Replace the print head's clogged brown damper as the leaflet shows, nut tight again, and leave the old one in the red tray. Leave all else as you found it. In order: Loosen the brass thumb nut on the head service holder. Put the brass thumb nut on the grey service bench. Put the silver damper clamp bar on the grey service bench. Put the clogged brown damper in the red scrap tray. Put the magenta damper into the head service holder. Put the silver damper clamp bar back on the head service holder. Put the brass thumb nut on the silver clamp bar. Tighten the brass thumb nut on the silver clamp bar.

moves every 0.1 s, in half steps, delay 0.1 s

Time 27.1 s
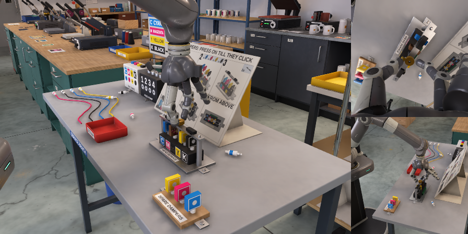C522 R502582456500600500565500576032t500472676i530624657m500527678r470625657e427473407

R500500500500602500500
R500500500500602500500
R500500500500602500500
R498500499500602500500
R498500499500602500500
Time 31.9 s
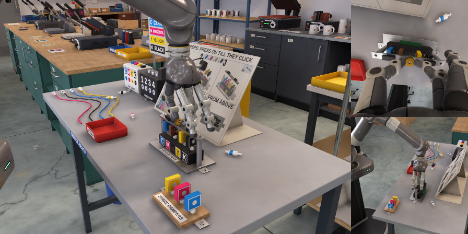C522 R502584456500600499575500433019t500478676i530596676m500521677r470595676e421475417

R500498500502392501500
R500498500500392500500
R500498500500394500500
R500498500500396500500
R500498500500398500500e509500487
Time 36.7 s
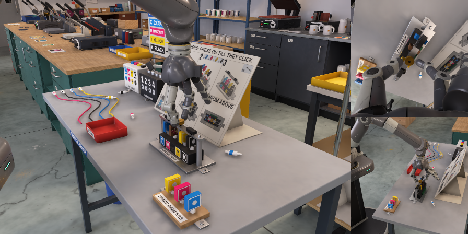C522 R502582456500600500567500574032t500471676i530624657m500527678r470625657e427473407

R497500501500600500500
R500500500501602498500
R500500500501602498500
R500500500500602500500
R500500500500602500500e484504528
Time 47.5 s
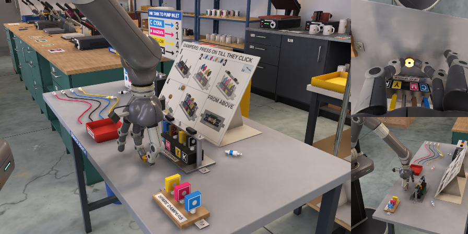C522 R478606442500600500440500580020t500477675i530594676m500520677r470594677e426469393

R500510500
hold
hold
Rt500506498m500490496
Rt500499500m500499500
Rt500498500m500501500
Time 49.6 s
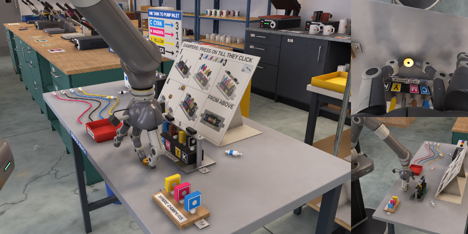C522 R478607442500600500440500580035t500470675i530622659m500528678r470623658e426469393

R500454500t500497500m500502500r500501499
R500438500i500501499m500498500
R500422500t500501500m500498500
R500408500
R509412500500508500500
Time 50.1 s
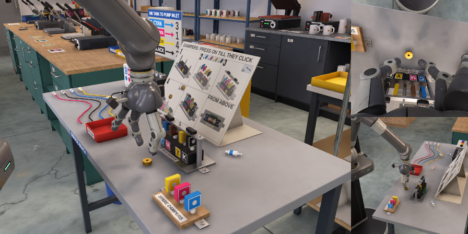C522 R478591442501600500440500580043t500466676i530624657m500532679r470625657e416463388

R522426504500518500500
R530450506501534503500
R530474506501550503500
R531488504502560501500
R533494505503562499500
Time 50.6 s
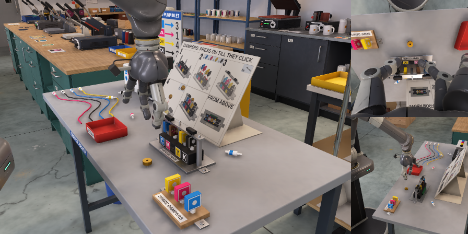C522 R485576443500600501467499594042t500466676i530625657m500532679r470625657e415463388

R535496506503562499500
R537500507503562499500
R539500506503562499500
R539500506503562499500
R539500506503562499500
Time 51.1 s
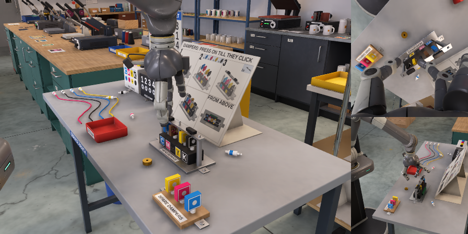C522 R495575445502600503527497596042t500466676i530625657m500532679r470625657e420466392

R539500508503562499500
R537500507503560499500
R535502506503560499500
R530508506501554498500
R526518506501540498500
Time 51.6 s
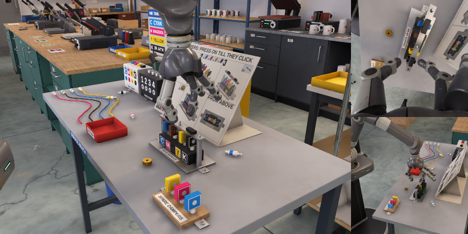C522 R505576446504600503576495565042t500466676i530625657m500532679r470625657e426470397

R519528503501522498500
R509534500501508498500
R501534498
R498528499
R500518500
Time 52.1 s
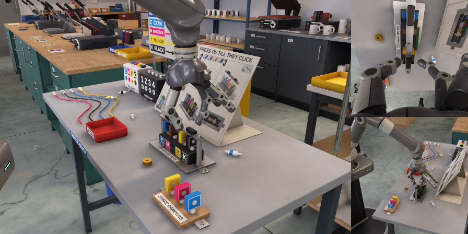C522 R508584447505600502585495552042t500466676i530625657m500532679r470625657e429472399

R500508500
hold
hold
hold
hold
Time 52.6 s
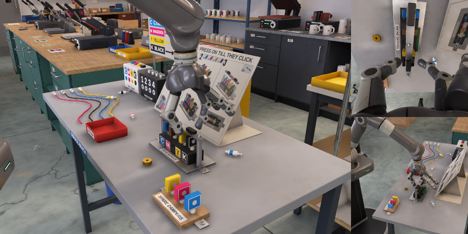C522 R508586447505600503585495553042t500466676i530625657m500532679r470625657e430473399

Rt500506500m500494500
hold
Rm500494500
Rt500506500m500494500
Rt500506500m500494500
Rm500494500
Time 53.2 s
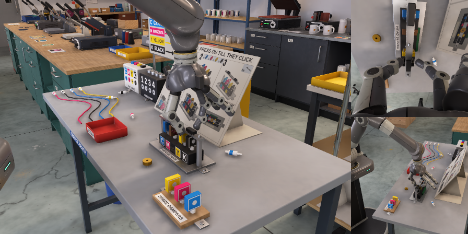C522 R508586447505600503585495553026t500474676i530625657m500523679r470625657e430473399

Rt500506500m500494500
Rt500505500m500494500
Rt500505500m500494500
Rt500505500m500494500
Rt500501500m500494500
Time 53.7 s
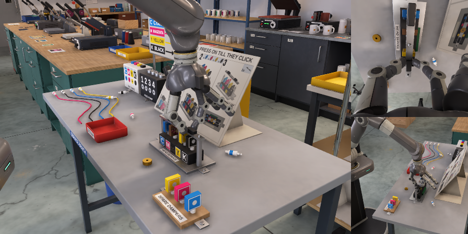C522 R508586447505600503585495553012t500480676i530625657m500516679r470625657e430473399

Rt500502499m500497499
Rt500516493i500496503m500476488r500496503
Rt500530484i500493506m500457472r500493506
Rt500539476i500493506m500446458r500493506
Rt500538477i500492506m500447459r500492506
R500492500t500537478i500492506r500492506
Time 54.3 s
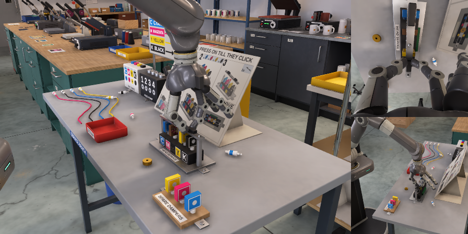C522 R508586447505600502585495553006t500483675i530617663m500513678r470617663e430473399

R500482500i500492506r500492506
R500474500t500536479i500492505r500492505
R500472500i500492505r500492505
R500472500i500492505r500492505
R500474500i500492505r500492505
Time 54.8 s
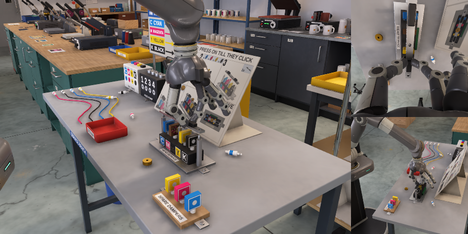C522 R508579447505600503585494553006t500484674i530606671m500513678r470606671e427471398

R500480500i500492504r500492504
hold
Ri500496502r500496502
Ri500496502r500496502
hold
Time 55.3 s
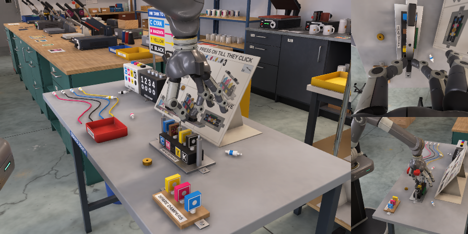C522 R508577447505600502585495553006t500484674i530597675m500513678r470597675e427471398

R509496495
R524488487
R545486475
R571492464
R588498456
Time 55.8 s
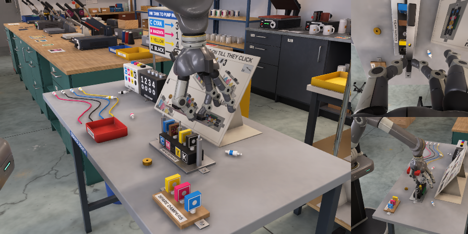C522 R518575442505600502585495553006t500484674i530595677m500513678r470595676e432474397

R594502453
R589510455
R578526458
R557548470
R529570485
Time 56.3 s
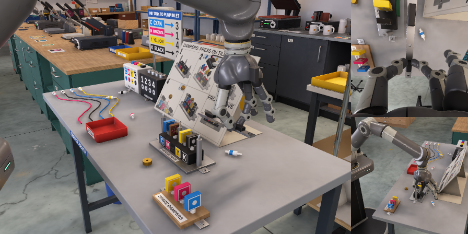C522 R540581431504600502585495553006t500484674i530595677m500513678r470595677e448486396

R508582497
R500586500
R498576499
R498556499
R497538501
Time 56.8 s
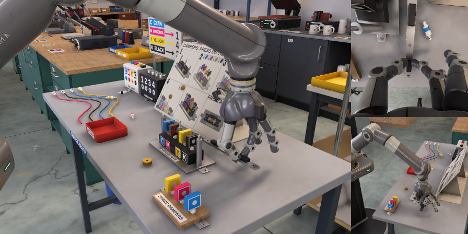C522 R542601430504600502585495553006t500484674i530595677m500513678r470595677e454493397

R497526501
R500520500
R500516500
R500512500
hold
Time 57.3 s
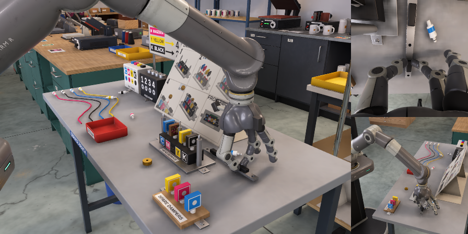C522 R541607430505600502585495553006t500484674i530595677m500513678r470595677e455495397

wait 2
R500500500t500519491m500469483
Rt500499500m500499500
Rt500498500m500501500
Rt500497500m500502500
Rt500497500m500502500
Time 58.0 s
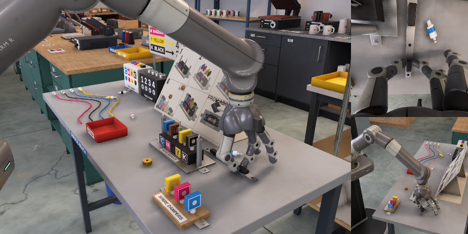C522 R541607430505600503585495553011t500481675i530595677m500516679r470595677e455495397

Rt500496500m500503499
hold
Rt500497500
Rt500497500
hold
hold
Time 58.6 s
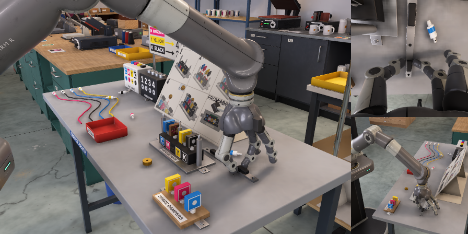C522 R541607430505600503585495553019t500477674i530595677m500519678r470595677e455495397

hold
R500482500t500493500i500509496m500507500r500509496
R500462500t500482501i500517491m500515501r500517491
R500442500t500487501i500517490r500521487
R498430499t500492501i500515490m500510500r500519487
R498416499i500513491r500513490
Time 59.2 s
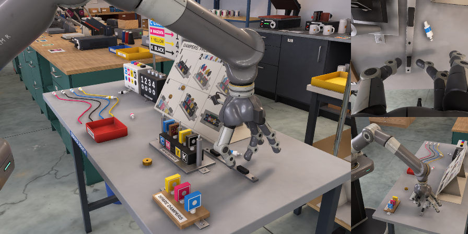C522 R541598430505600503585494553044t500464675i530610669m500531678r470612667e452490397

R494408504i500512490r500509492
R475416519i500509493m500501500r500505495
R452434534r500504497
R433462550499500502500
R424486556
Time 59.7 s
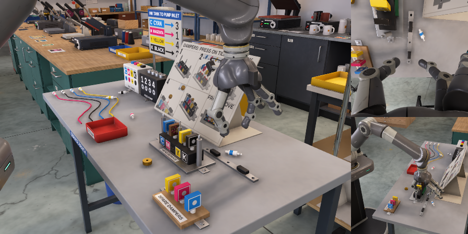C522 R534577436505600503585494553048t500463676i530625657m500534678r470625657e441480397

R420500559
R418500558
R418498558
R418500558
R423506558
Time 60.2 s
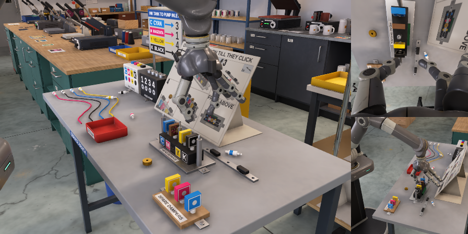C522 R512576452505600503585494552048t500463676i530624657m500534678r470624657e428472401

R430512552
R451532536
R477552520
R494556508
R499546502
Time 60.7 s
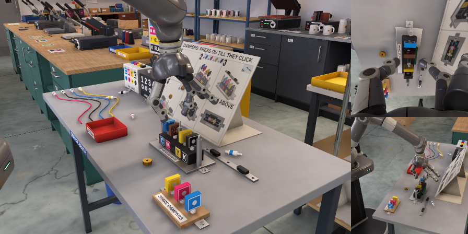C522 R498585462505600502585495552048t500463676i530624657m500534678r470624657e427473405

R500534500
R502524501
hold
hold
R498500499
